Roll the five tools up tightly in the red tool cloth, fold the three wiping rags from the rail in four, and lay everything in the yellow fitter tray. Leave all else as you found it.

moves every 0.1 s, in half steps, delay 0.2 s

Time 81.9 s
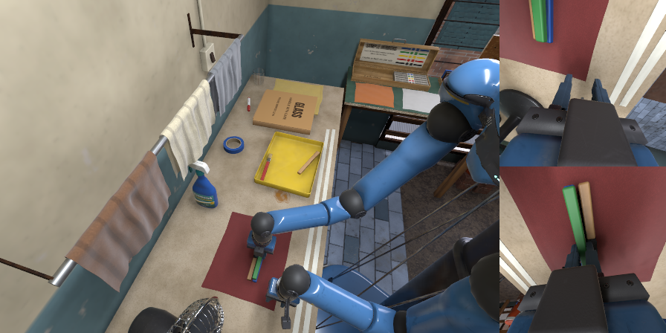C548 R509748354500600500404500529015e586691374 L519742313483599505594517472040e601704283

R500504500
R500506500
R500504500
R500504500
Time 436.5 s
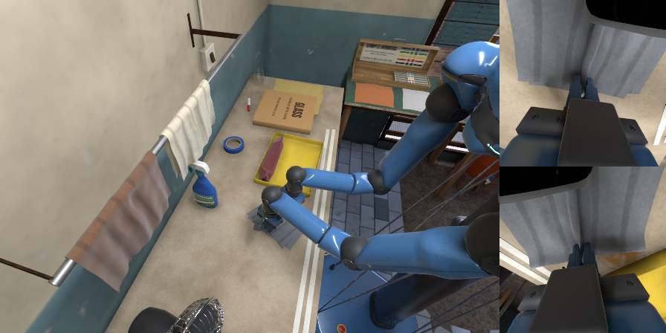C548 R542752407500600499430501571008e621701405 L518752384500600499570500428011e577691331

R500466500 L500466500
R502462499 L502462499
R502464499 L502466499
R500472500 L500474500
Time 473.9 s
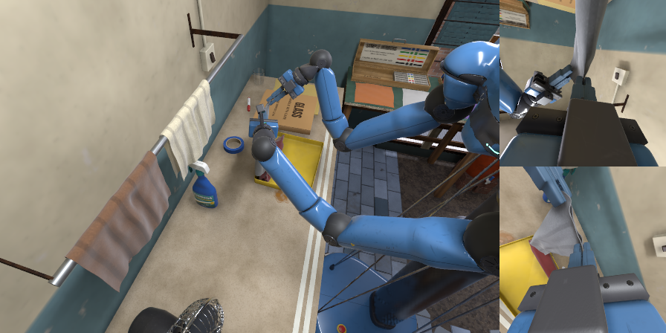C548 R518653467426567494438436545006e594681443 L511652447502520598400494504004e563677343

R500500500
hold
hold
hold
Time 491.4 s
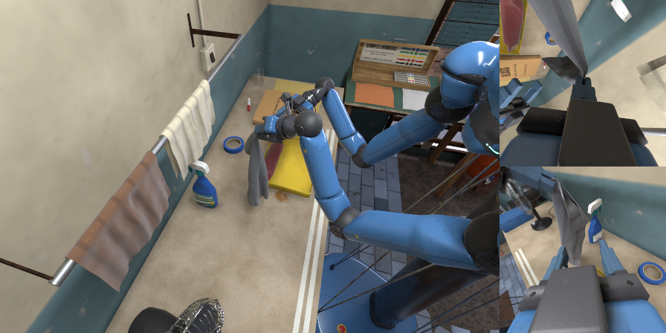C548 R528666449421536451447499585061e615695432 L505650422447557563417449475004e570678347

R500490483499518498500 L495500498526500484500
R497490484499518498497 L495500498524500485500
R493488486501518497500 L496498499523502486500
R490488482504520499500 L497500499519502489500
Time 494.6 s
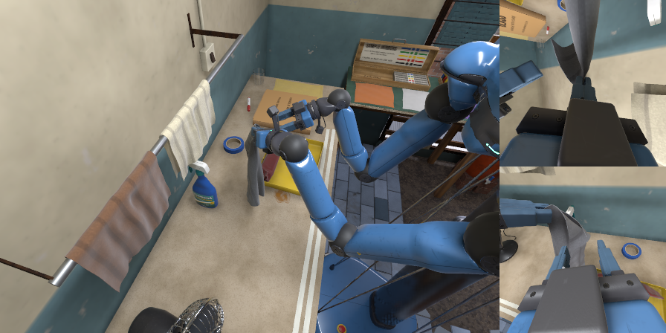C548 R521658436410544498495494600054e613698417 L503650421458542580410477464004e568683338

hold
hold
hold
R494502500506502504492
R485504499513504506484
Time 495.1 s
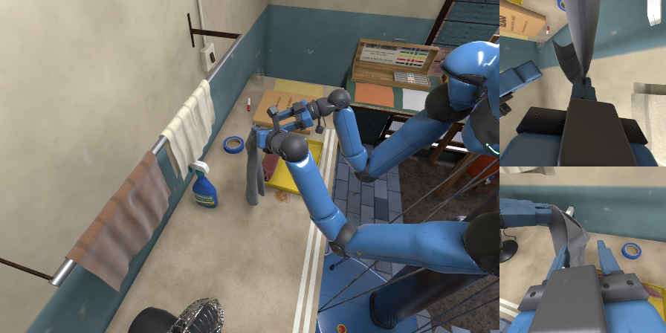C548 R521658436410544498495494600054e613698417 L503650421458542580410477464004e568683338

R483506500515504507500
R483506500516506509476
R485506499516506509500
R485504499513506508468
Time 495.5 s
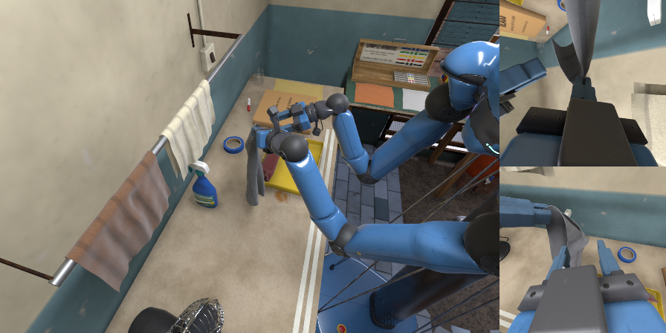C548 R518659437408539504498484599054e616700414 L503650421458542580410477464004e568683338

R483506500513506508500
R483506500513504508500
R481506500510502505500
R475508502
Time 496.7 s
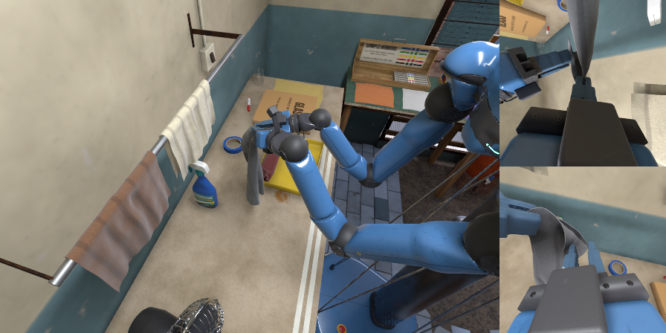C548 R502664438406531514505471596022e614699412 L503650421458543580410477464004e568683338

hold
R502498499500500500489
hold
hold
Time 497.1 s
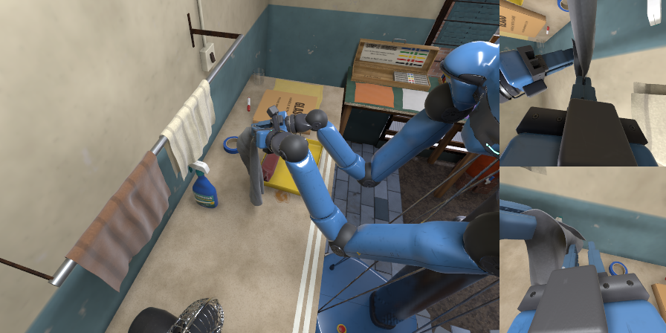C548 R501664438406531514505471596022e613699412 L503650421458543580410477464004e568683338

R500500500
R500500500500500500489
hold
hold
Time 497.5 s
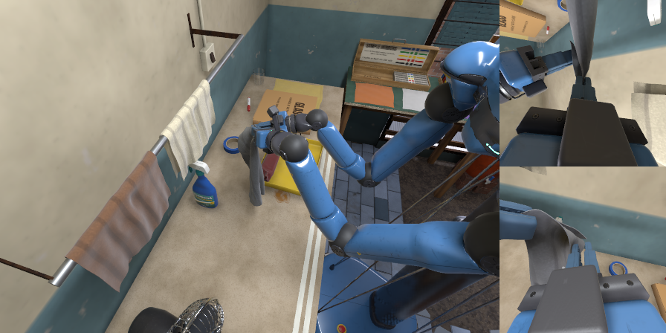C548 R501664438406531514505471596004e613699412 L503650421458542580410477464004e568683338

hold
hold
hold
R502500499
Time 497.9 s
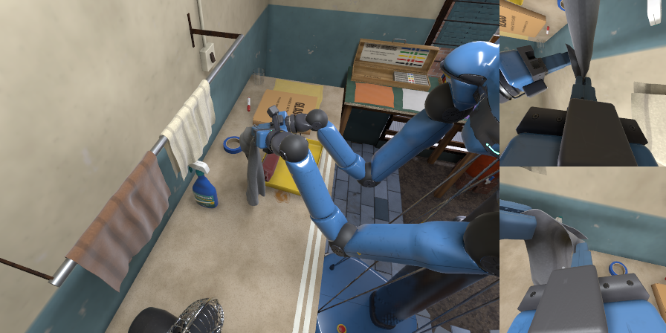C548 R501664438406531514505471596000e613699412 L503650421458542580410477464004e568683338

R506500498500506500500
R511498496500512500500
R514496493500514500500
R514496493500516500500
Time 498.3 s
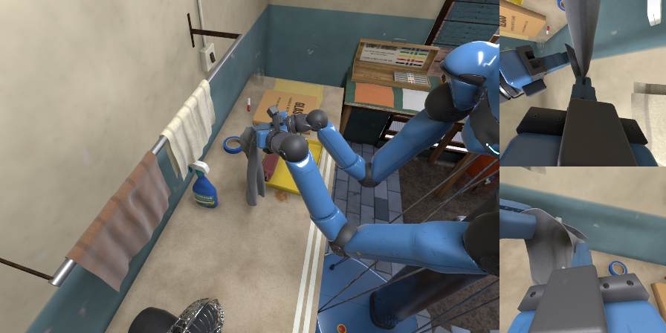C548 R502664438407531517508471595000e614699411 L503650421458543580410477464004e568683338

R513498495500516500500
R513498495500514500500
R513500495500514500500
R513498495500514500500
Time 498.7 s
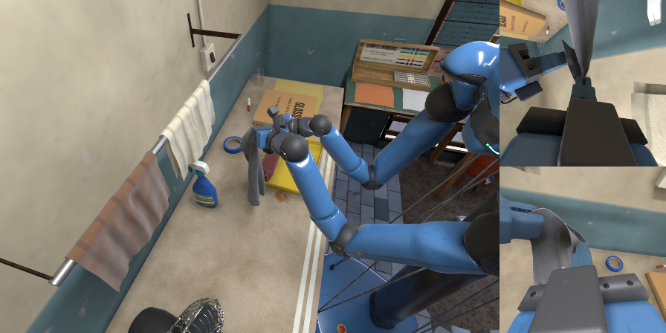C548 R505664436409531528519471594000e616700409 L503650421458542580410477464004e568683338

R513498494500514500500
R513498494500514500500
R509498497
R504498499500502500500
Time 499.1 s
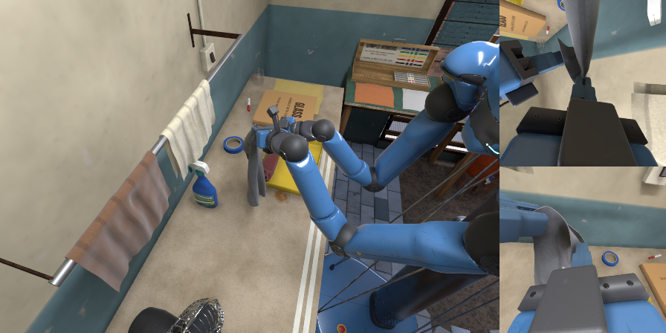C548 R508664435413531537529471591000e617700407 L503650421458542580410477464004e568683338

hold
hold
hold
hold
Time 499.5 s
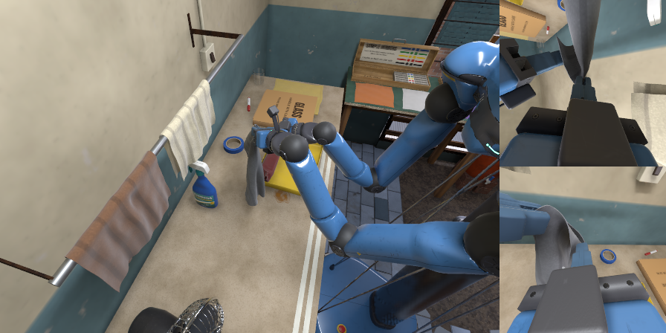C548 R509663435413531539531471591000e617700406 L503650421458542580410477464004e568683338

hold
hold
hold
hold
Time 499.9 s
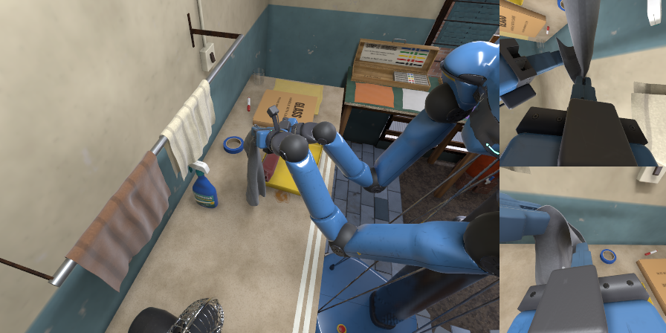C548 R509663435413531539531471591000e617700407 L503650421458542580410477464004e568683338

hold
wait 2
R503498501504498501510
R505496502509494501500
R510494505515490499500
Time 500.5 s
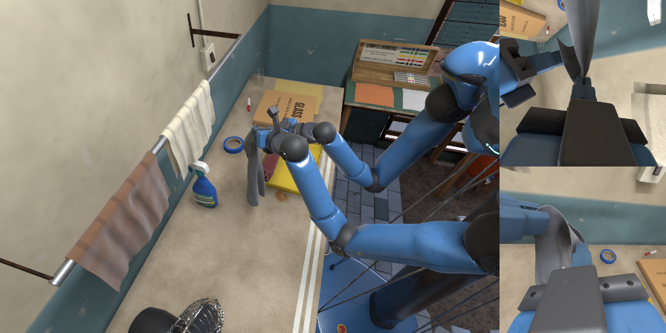C548 R509663435413530539530470590000e617700407 L503650421458542580410477464004e568683338

R512492504519486500515
R513490506520484502500
R511492507519486500505
R510494505516488499500
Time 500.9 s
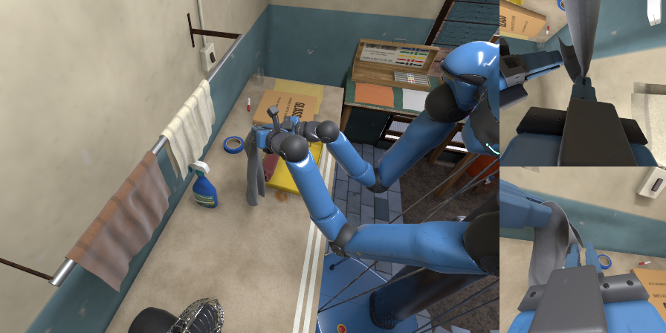C548 R511662436409526534521458588015e622701407 L503650421458542580409477464004e568683338

R507494502513492500500
R503498501506496500500
hold
hold
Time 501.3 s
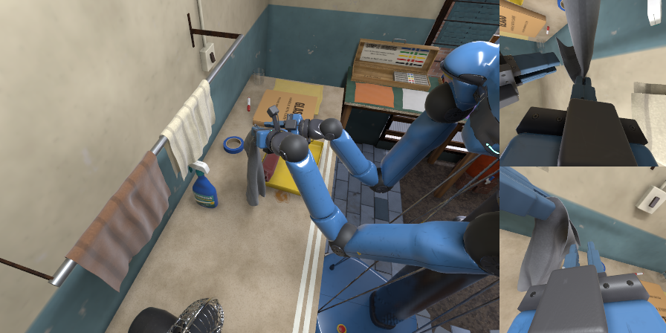C548 R512661437408523530515450585020e624702407 L503650421458542580410477464004e568683338

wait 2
R490502501500500500497
R480504503498500501496
R478506503
R478506503
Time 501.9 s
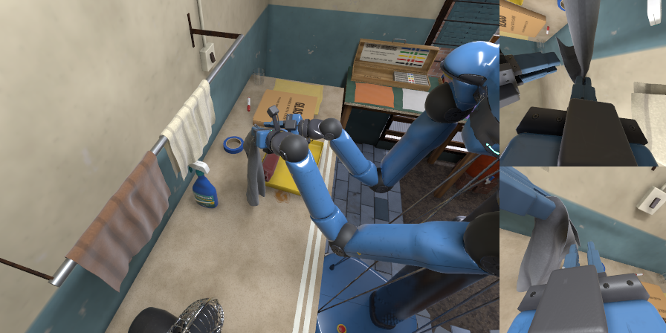C548 R511661437408523530515450585020e623701408 L503650421458542580410477464004e568683338

R482504502
R486502503
R489502504
R489502504
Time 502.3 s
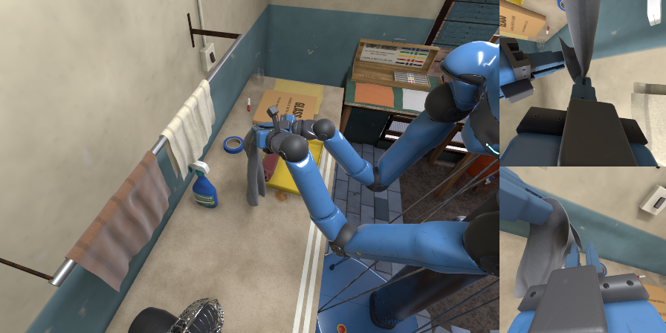C548 R506663438408523530515451586016e620701408 L503650421458543580410477464004e568683338

R489500506
R489498510
R489498512
R491498511500500500493
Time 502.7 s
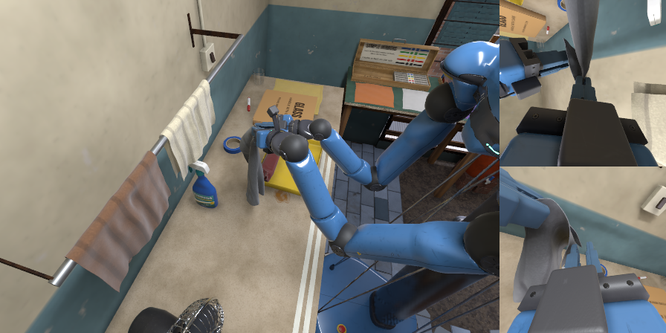C548 R504663439407523530515451586016e618700409 L503650421458542580410477464004e568683338

R493500505
R497502497500498500484
R500502494
R501502496
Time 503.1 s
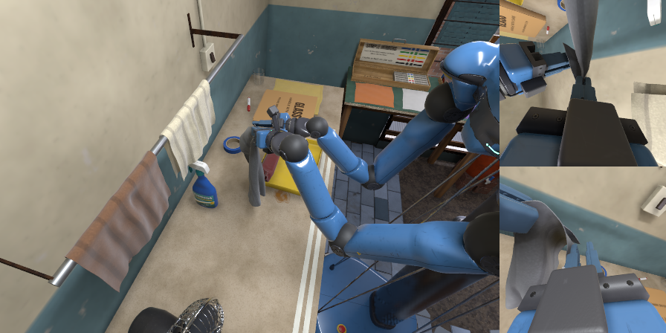C548 R502663441407523530515451586016e616700410 L503650421458543580410477464004e568683338

R499502496
hold
hold
hold
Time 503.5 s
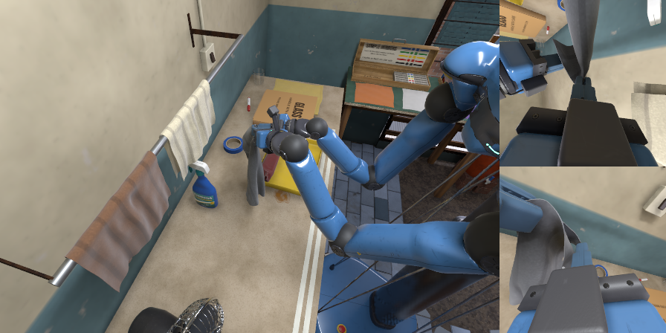C548 R501663440407523529515451586000e617700409 L503650421458542580410477464004e568683338

hold
hold
hold
hold
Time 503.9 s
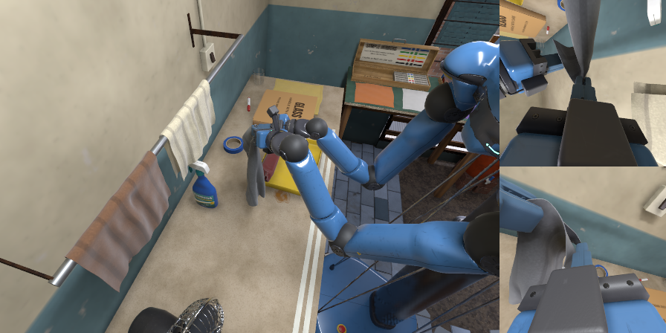C548 R501664440407523529515451586000e617700409 L503650421458542580410477464004e568683338

hold
hold
hold
hold
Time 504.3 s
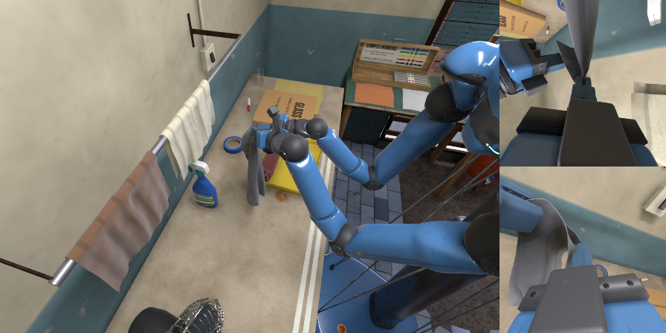C548 R501664440407523529515451586000e617700409 L503650421458542580410477464004e568683338

hold
hold
hold
hold
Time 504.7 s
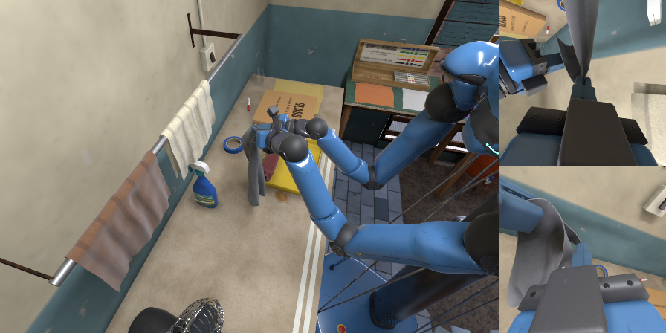C548 R501664440407523529515451586000e617700409 L503650421458542580410477464004e568683338

hold
hold
hold
hold
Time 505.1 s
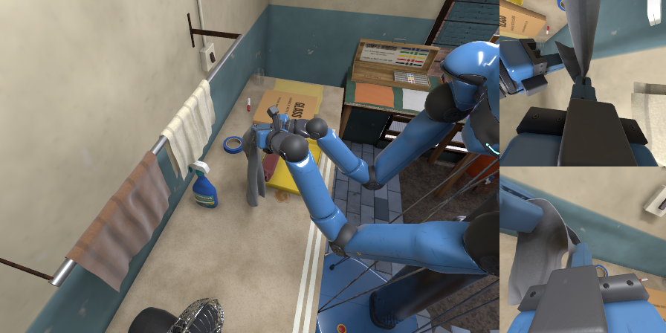C548 R501664440407523529515451586000e617700409 L503650421458542580410477464004e568683338

hold
hold
hold
hold
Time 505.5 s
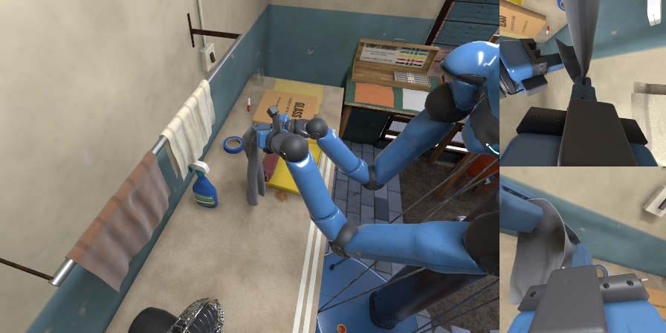C548 R501664440407523529515451586000e617700409 L503650421458542580410477464004e568683338

hold
hold
hold
hold
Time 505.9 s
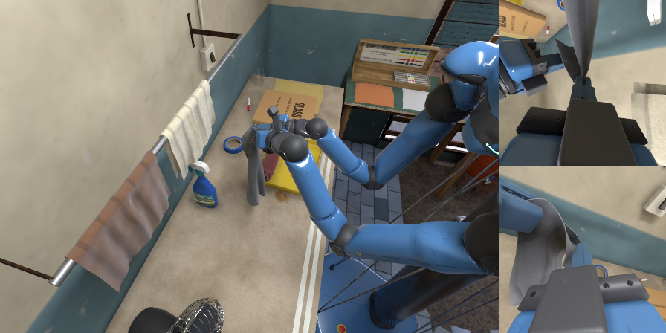C548 R501664440407523529515451586000e617700409 L503650421458542580410477464004e568683338

hold
hold
hold
hold
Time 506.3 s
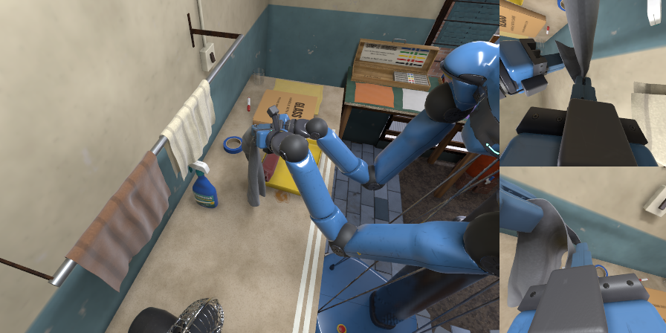C548 R501664440407523529515451586000e617700409 L503650421458542580410477464004e568683338

hold
hold
hold
hold
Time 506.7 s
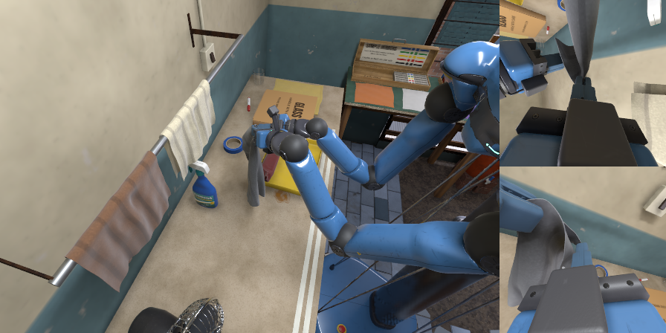C548 R501664440407523529515451586000e617700409 L503650421458542580410477464004e568683338

hold
hold
hold
hold
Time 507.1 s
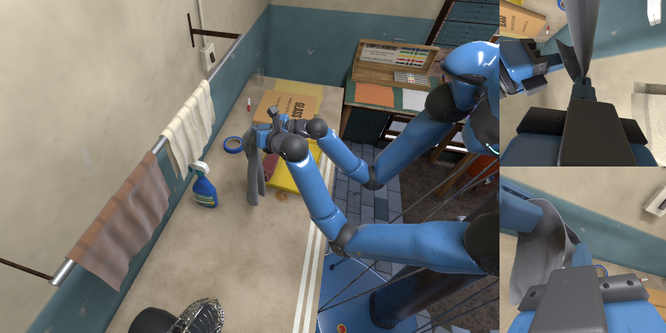C548 R501664440407523529515451586000e617700409 L503650421458542580410477464004e568683338

hold
hold
R509498497
R519498493500500500510
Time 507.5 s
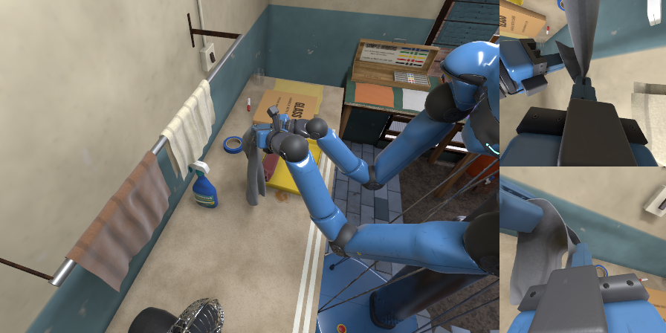C548 R501664440407523529515451586000e617700409 L503650421458542580410477464004e568683338

R530496489500500500506
R540496486
R543496483
R541496484500502500497
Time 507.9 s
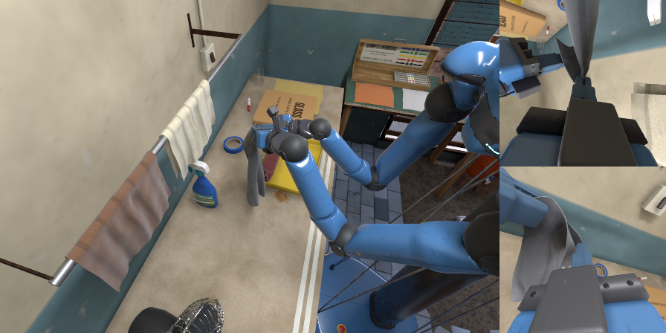C548 R506663438407523529515451586006e621701408 L503650421458543580409477464004e568683338

R533496486
R523498488500500500507
R514500491498502501500
R506500492494506502512
